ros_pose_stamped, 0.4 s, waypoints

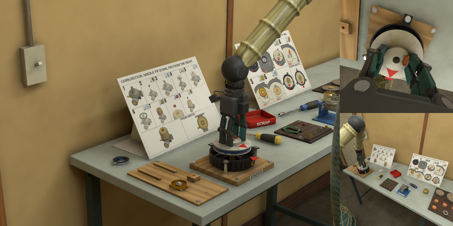R 617 -155 110, 1 0 -100, -8 -100 0, 54. Camera -315 1297 809, 60 -73 -34, -77 -63 -1
pose: {position: {x: 0.6175, y: -0.1554, z: 0.1099}, orientation: {x: -0.999, y: 0.041, z: -0.003, w: 0.001}}
gripper: {position: 0.0537}

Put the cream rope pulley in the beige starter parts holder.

pose: {position: {x: 0.6656, y: -0.0969, z: 0.1396}, orientation: {x: -0.999, y: 0.042, z: -0.002, w: 0.000}}
gripper: {position: 0.0438}
